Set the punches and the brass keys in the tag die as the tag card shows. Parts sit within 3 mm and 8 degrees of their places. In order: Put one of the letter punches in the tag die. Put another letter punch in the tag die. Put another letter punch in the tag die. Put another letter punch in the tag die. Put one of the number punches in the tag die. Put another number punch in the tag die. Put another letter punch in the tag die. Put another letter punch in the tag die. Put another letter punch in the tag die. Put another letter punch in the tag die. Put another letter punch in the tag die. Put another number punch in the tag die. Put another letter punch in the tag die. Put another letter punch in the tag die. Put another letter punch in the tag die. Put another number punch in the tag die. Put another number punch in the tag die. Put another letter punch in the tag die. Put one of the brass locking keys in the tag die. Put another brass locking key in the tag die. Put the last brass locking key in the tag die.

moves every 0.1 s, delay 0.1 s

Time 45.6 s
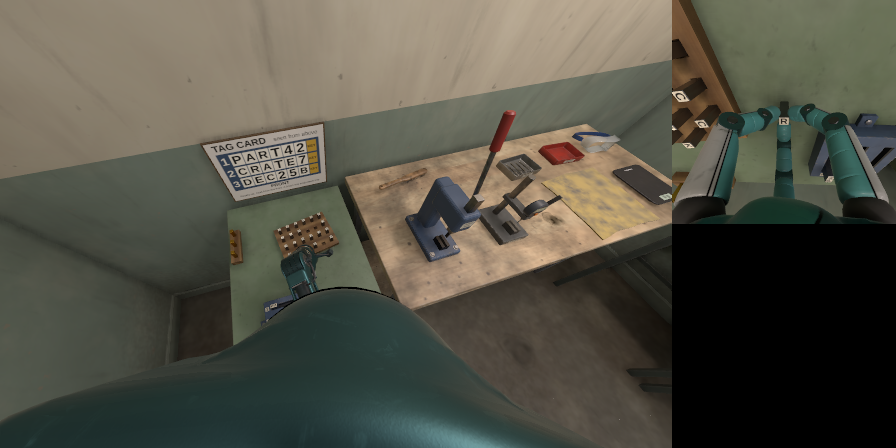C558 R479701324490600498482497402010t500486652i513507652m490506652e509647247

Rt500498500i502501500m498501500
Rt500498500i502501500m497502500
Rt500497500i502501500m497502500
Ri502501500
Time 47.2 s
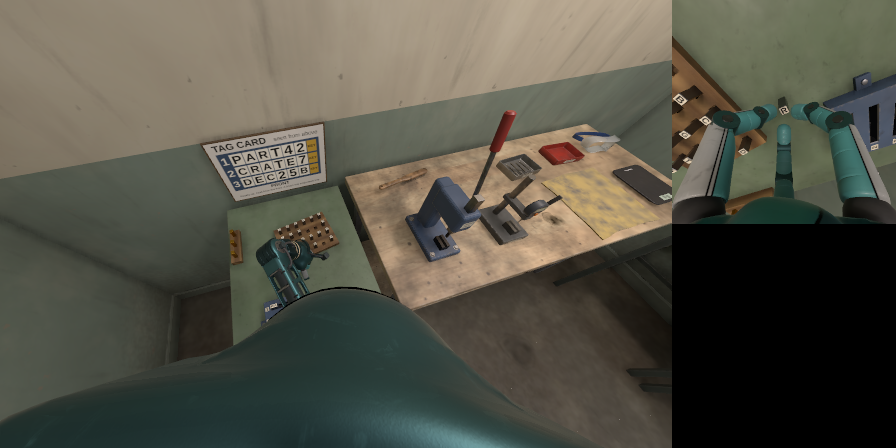C558 R479694324506599492437498422020t500481653i516509653m484509653e500644260

R500500501497511497500
R500500501498508498500
R500500500498506498500
hold
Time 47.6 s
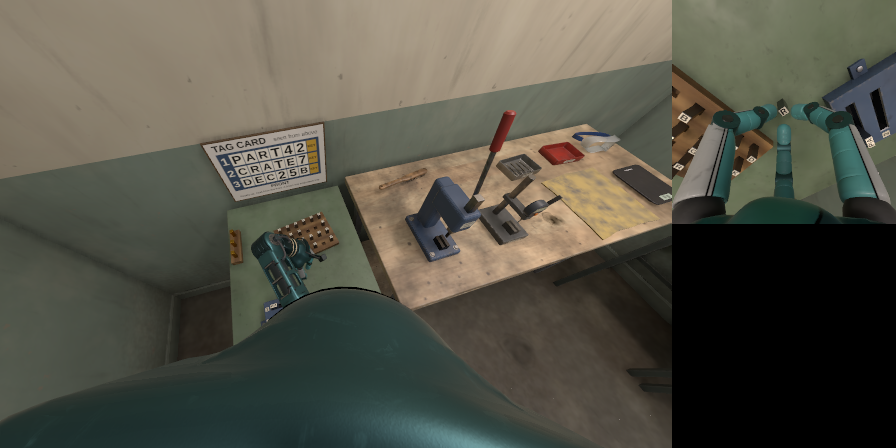C558 R479694324509599487427498432020t500481653i516509653m484509653e497643265

hold
R500500500500500500500
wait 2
R501504500
R501507500
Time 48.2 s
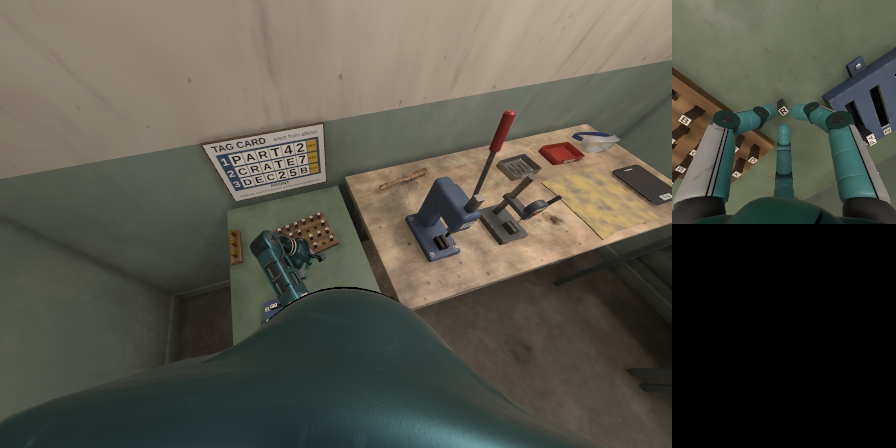C558 R479694324509599487426498432020t500481653i516509653m484509653e497643265

R501510500
R500511500499501501500
R500509500
R500507500500500500500t500503500i497499500m503498500
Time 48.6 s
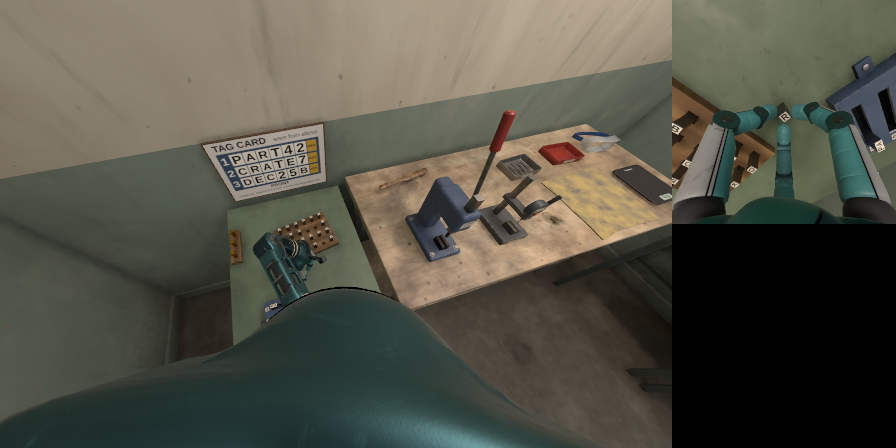C558 R479699324508599486426496433020t500481653i516509653m484509653e497643265

R500505500t500505500i496497500m505497500
R500503500t500505500
Rt500505500i495497500m505497500
R500501500t500501499i498499499m502499499
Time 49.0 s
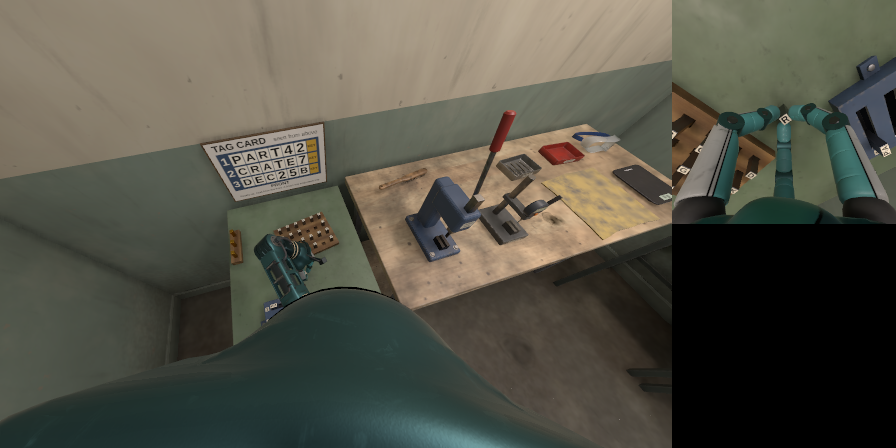C558 R479700324508599486426497433013t500485653i513508653m487507653e497643265

Rt500504498i494497497m506497497
Rt500507496i490494494m510494494
Rt500509496i488493493m512493493
Ri489494494
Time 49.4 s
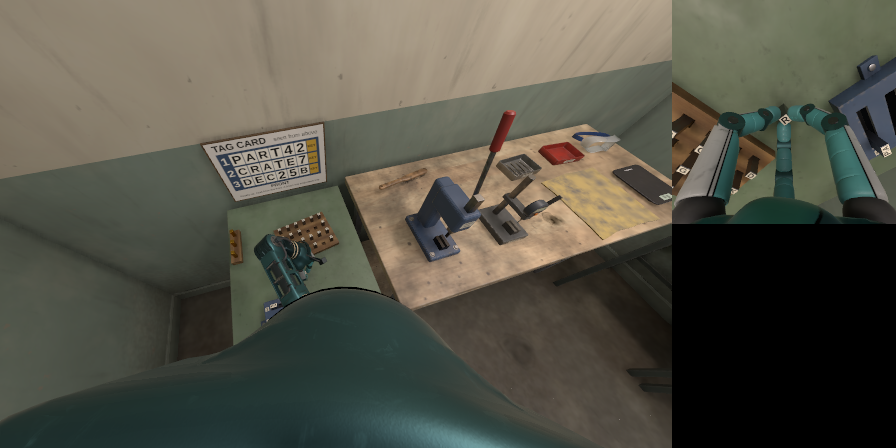C558 R479701324508599486426497433010t500487652i512507652m488507653e497643265

R500497500t500507497i491495495m510494494
R500493499t500506497m509495495
R500486500i492496496
R500478500t500505497
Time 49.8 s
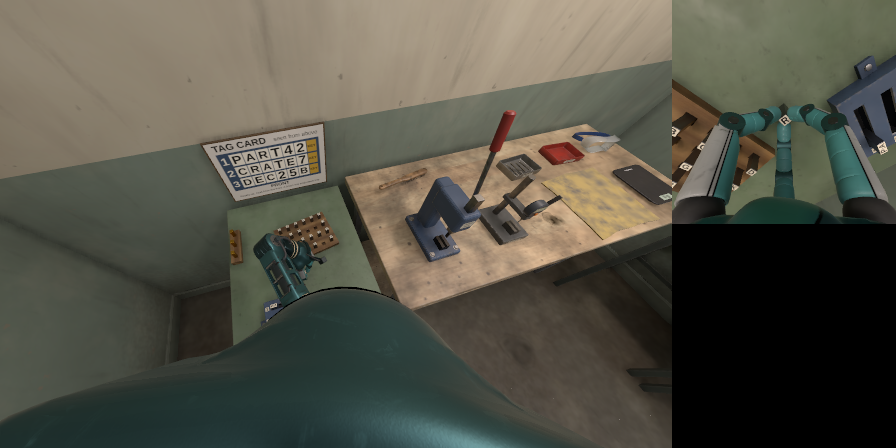C558 R479698324508599486426497433010t500487652i512507652m488507653e497643265

R498471497500496500500i493496496m508495495
R495466492501488500500t500505498m508495496
R490471484501477501500
R485483476501466501500i493497497
